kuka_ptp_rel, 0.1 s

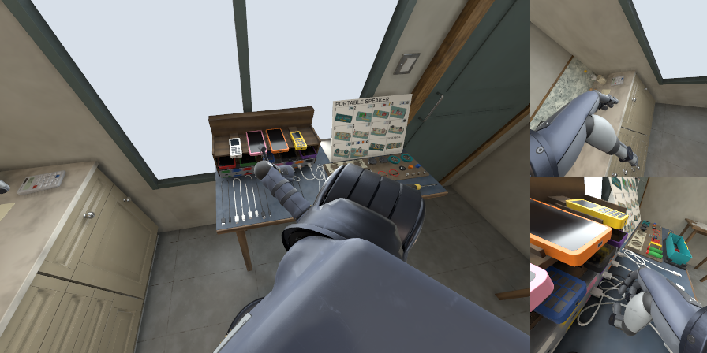R joints -3 19 16 96 -27 -94 118, 378 -560 28, 30 -29 -91, -62 -78 4, 8, tips 17 30 107, 18 64 108, 6 44 74, -10 40 66, -21 39 59. L joints 84 15 -50 88 46 -108 51, 609 60 454, 0 0 -100, -100 0 0, 96, tips 15 12 123, 21 -106 124, 4 -106 125, -13 -107 122, -28 -104 102. Torso joints 843. Base. Head -53 50. Camera 98 -61 690, 39 -51 -76, -79 -61 0

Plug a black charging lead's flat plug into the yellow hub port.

R: PTP_REL {A1 -5.22, A2 1.75, A3 0.16, A4 4.00, A5 3.62, A6 4.44, A7 -3.06}
R: GRIP(8.7)
L: PTP_REL {A1 -0.05, A2 -0.01, A3 -0.04, A4 -0.12, A5 -0.04, A6 0.12, A7 -0.06}
